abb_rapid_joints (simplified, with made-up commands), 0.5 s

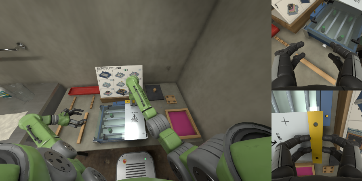R joints -22 6 55 44 48 -132 72, 534 -21 148, 0 -1 -100, 100 -3 0, 25, tips 18 -21 130, 18 20 129, -18 20 129, -18 -21 130. L joints 54 -21 95 13 89 -130 28, 416 377 171, 35 -61 -71, -86 -50 0, 70, tips 19 43 147, 18 -43 146, -18 -43 146, -18 43 146. Torso joints 810. Base. Camera 109 -4 831, 63 -5 -78, -8 -100 0
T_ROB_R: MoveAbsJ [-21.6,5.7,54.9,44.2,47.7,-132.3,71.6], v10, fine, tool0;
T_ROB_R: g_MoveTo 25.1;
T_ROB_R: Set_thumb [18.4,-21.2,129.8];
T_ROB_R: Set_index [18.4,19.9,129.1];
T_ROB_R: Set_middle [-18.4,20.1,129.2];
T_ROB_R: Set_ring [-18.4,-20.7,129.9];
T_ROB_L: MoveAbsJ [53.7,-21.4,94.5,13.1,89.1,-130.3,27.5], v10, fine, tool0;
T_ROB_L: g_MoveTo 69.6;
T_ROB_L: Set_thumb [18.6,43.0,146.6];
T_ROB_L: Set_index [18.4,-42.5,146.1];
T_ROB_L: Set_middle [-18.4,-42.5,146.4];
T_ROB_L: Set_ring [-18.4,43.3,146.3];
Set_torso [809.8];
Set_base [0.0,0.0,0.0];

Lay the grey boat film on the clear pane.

T_ROB_R: MoveAbsJ [-32.1,19.6,43.2,34.7,41.1,-120.7,74.3], v300, fine, tool0;
T_ROB_R: g_MoveTo 10.5;
T_ROB_R: Set_thumb [18.4,-15.2,126.4];
T_ROB_R: Set_index [18.4,10.9,126.1];
T_ROB_R: Set_middle [-18.4,11.1,126.2];
T_ROB_R: Set_ring [-18.4,-9.3,124.7];
T_ROB_L: MoveAbsJ [53.6,-21.6,94.8,13.2,89.2,-130.4,27.6], v10, fine, tool0;
T_ROB_L: g_MoveTo 69.7;
T_ROB_L: Set_thumb [18.6,43.3,146.6];
T_ROB_L: Set_index [18.4,-42.2,146.1];
T_ROB_L: Set_middle [-18.4,-42.1,146.2];
T_ROB_L: Set_ring [-18.4,43.9,146.2];
Set_base [0.0,-0.1,0.0];
